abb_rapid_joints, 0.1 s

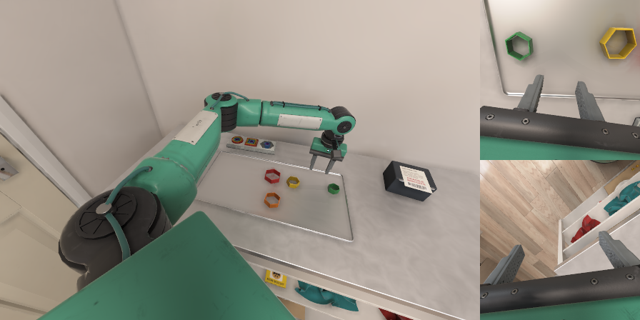R joints 146 80 -124 117 -72 105 -144, 430 -445 265, 0 0 -100, 0 100 0, 110. L joints 90 37 -94 82 90 -86 68, 679 227 67, 0 1 -100, -39 92 1, 48. Torso joints 547. Base. Head 48 41. Camera 111 62 547, 51 56 -65, 74 -67 0
T_ROB_R: MoveAbsJ [146.3,79.6,-124.3,116.6,-72.2,104.8,-143.6], vmax, fine, tool0;
T_ROB_R: g_MoveTo 110.0;
T_ROB_L: MoveAbsJ [89.7,36.8,-94.0,82.1,90.1,-86.2,68.4], vmax, fine, tool0;
T_ROB_L: g_MoveTo 47.5;
Set_torso [547.0];
Set_base [0.0,0.0,0.0];
Set_head [47.9,40.8];

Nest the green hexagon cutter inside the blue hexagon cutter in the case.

T_ROB_R: MoveAbsJ [145.8,80.1,-124.7,117.2,-72.9,104.1,-143.5], vmax, fine, tool0;
T_ROB_L: MoveAbsJ [88.5,32.6,-93.6,81.9,89.2,-85.7,76.0], vmax, fine, tool0;
Set_torso [555.2];
Set_base [-0.1,-0.1,0.0];
Set_head [47.8,40.8];
